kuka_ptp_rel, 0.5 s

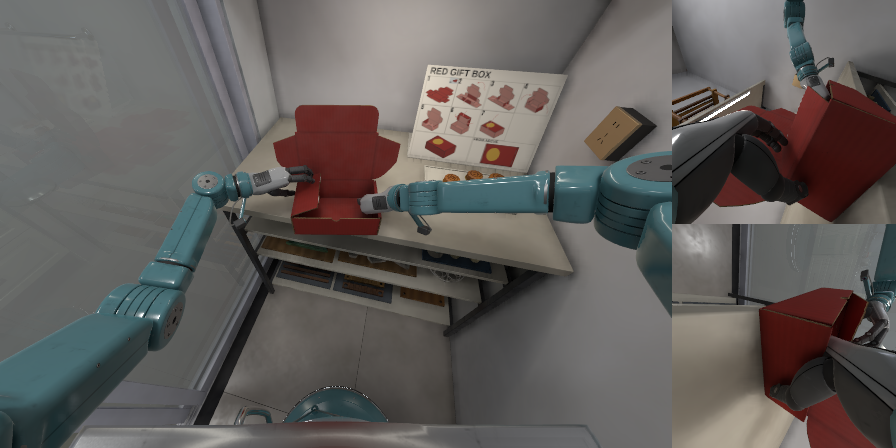R joints 96 31 -118 87 29 -18 -6, 647 -114 829, 79 -13 -60, 0 97 -22, 3, tips 16 38 123, 22 58 124, 5 55 124. L joints 47 14 -13 64 95 -61 -99, 650 99 886, 53 -54 -65, -2 76 -65, 60, tips 15 -9 124, 20 -85 126, 4 -84 125. Torso joints 255. Base. Head 0 50. Camera 164 0 1305, 64 0 -77, 0 -100 0

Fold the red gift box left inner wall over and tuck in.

R: GRIP(0.0)
L: PTP_REL {A1 8.62, A2 2.21, A3 -16.00, A4 4.98, A5 -22.72, A6 -1.95, A7 18.97}
L: GRIP(60.8)
L: SET_index({index_x 1.0, index_y 0.0, index_z -0.1})
